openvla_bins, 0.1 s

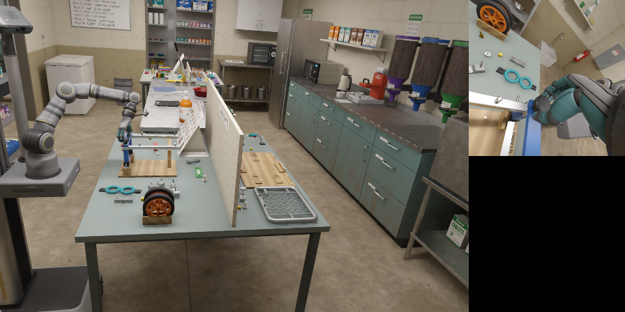R -556 -84 1713, -8 92 38, -32 34 -88, 30, tips 13 16 105, 18 59 106, 3 58 106. Base. Camera 831, 8 -92 -38

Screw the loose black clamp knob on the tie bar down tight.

128 128 128 131 91 112 104 128 127 128 128 129 128 128 129 128 128 128 128
